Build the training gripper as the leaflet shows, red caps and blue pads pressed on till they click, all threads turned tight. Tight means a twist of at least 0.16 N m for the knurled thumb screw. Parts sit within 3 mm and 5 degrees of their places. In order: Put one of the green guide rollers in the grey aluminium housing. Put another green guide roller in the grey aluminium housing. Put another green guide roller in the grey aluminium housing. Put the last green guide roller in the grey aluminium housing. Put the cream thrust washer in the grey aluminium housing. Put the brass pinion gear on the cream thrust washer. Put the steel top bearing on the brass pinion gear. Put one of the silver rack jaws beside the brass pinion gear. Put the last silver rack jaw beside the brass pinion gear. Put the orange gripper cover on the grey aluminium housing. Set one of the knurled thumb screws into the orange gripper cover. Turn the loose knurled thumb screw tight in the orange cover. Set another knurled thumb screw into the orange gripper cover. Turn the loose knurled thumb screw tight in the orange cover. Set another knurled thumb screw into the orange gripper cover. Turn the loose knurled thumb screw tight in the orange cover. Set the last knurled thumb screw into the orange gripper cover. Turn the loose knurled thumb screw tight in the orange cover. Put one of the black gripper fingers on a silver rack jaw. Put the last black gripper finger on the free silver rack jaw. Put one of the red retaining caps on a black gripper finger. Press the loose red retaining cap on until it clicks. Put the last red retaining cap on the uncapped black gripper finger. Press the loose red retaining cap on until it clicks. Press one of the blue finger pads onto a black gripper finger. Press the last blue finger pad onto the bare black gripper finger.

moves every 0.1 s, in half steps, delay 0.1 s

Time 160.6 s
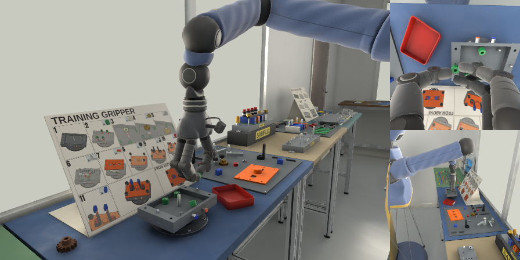C511 R499564413501600501430502429005t500484658i515515660m485508659e553438494

R469498406499548502500
R474504422499540502500
R481510440499530502500
R488522463499518502500e477522477
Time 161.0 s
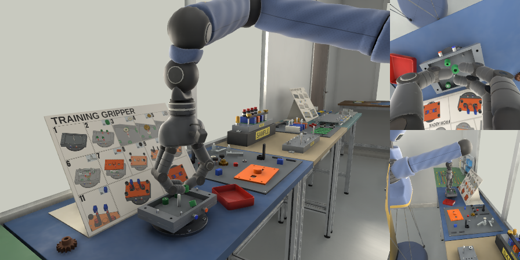C511 R493565394501600500410501455005t500484658i515515660m485508659e542444482

R495534484500508500500
R499532494
R500522497
R501510498
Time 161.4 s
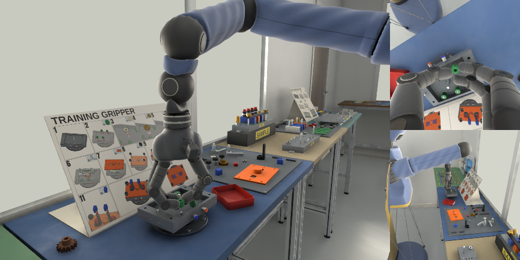C511 R492571391501600500408501461005t500484658i515515660m485508659e539448480

hold
R501500498499500502500
hold
hold
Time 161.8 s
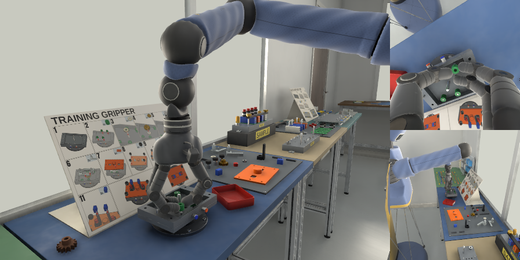C511 R492572391500600500408500461005t500484658i515515660m485508659e539448481

hold
hold
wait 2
R502500497497500500500
R502504497494498501500
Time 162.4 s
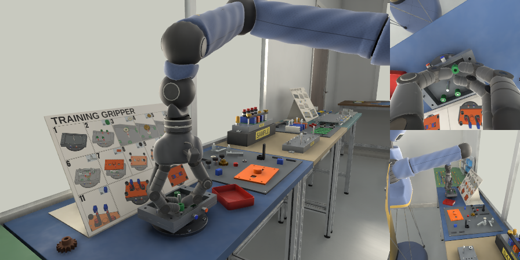C511 R492573391500600499408500461005t500484658i515515660m485508659e540449481

R504506498496498499500
R502506497
R501506496
R500504497
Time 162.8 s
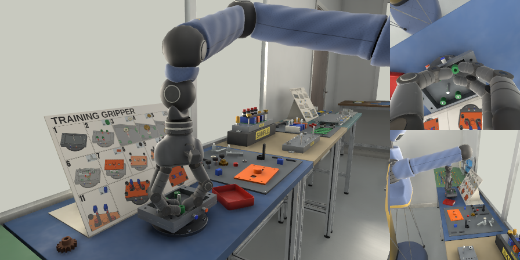C511 R492574391501600497408499460005t500484658i515515660m485508659e540451483

R500502497
hold
hold
Ri500499500
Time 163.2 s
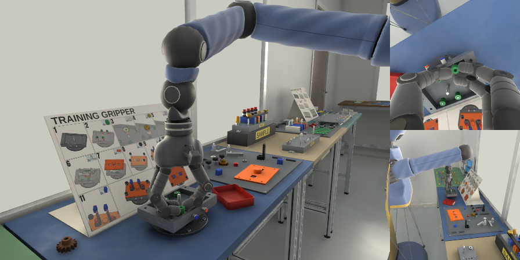C511 R492574391501600497408499460005t500484658i515515659m485508659e540451483

Rt500500501i500499500
Rt500498500i500502500m500502500
Rt500497500i500503500m500503500
Rt500496500i500504500m500504500
hold
